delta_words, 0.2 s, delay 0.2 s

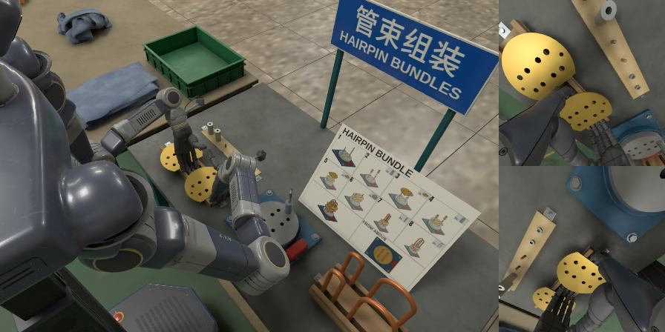R -118 851 712, -62 31 72, 15 95 -29, 96, tips 15 -36 106, 21 130 106, 4 131 108, -13 131 104, -30 124 85. L -153 851 753, 58 31 -75, 25 -95 -20, 96, tips 15 36 106, 21 -130 107, 4 -131 107, -13 -131 104, -31 -125 83. Base. Camera 942, 0 76 66, 100 -1 0

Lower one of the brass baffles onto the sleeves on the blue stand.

R left 1 up 18 away 2 tipaway 0t500500500i501499501m500499501r500500500l500502499 L right 2 up 17 near 3 tipaway 0t500500500i500500500m500500500r500500500l500500501 B500500500
